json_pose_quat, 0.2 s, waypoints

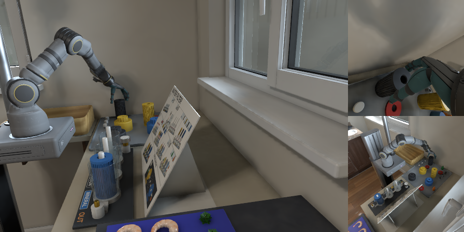R 367 453 118, 0 0 -100, 87 50 0, 78, tips 13 -6 104, 18 85 105, 4 84 106. Base. Camera 484 -1009 449, 12 95 -29, 99 -14 -5
{"arm": {"position": [0.367, 0.453, 0.118], "rotation": [0.001, -0.500, -0.866, -0.002], "gripper": 0.078, "thumb": [0.013, -0.006, 0.104], "index": [0.018, 0.085, 0.105], "middle": [0.004, 0.084, 0.106]}, "base": [0.000, 0.000, 0.000]}

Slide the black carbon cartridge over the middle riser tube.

{"arm": {"gripper": 0.066, "thumb": [0.013, 0.002, 0.104], "index": [0.018, 0.077, 0.105], "middle": [0.004, 0.077, 0.106]}}
